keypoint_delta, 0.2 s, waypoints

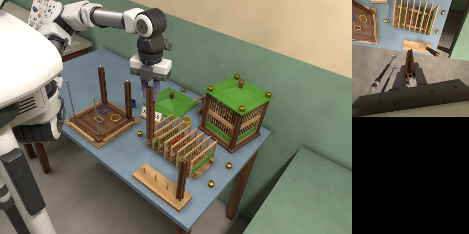R -45 485 704, 1 100 0, 95 -1 -30, 22. Base. Camera 889, 4 63 78, 100 -7 0

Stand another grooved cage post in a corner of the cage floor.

R458478535519499492479499512 B500500500
